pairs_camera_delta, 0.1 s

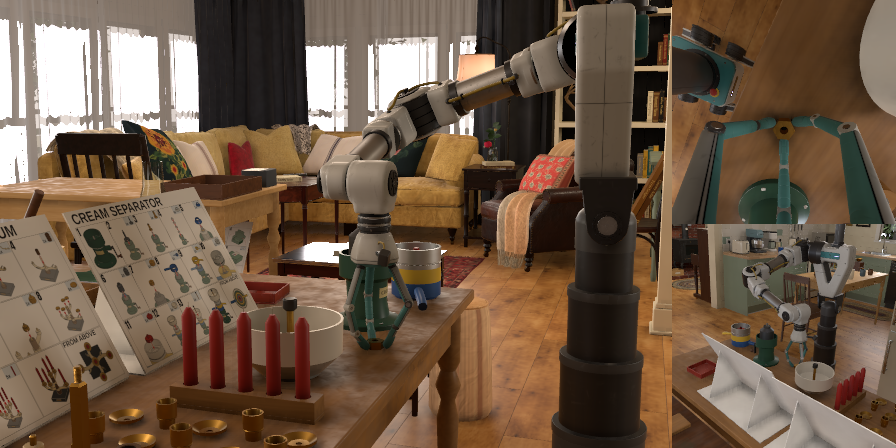R 71 214 1556, 1 99 15, -93 -4 35, 30, tips 0 -21 198, 19 10 199, -19 11 199. Base. Camera 457, -1 -99 -15

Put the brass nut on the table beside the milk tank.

position x=+0 y=-17 z=-3 rotation rx=-0.1 ry=+0.3 rz=+0.0 grip=+19 thumb thumb_x=+0 thumb_y=-12 thumb_z=+0 index index_x=+10 index_y=+7 index_z=+1 middle middle_x=-10 middle_y=+6 middle_z=+1 | base forward=+0 left=+0 turn_left=+0.0
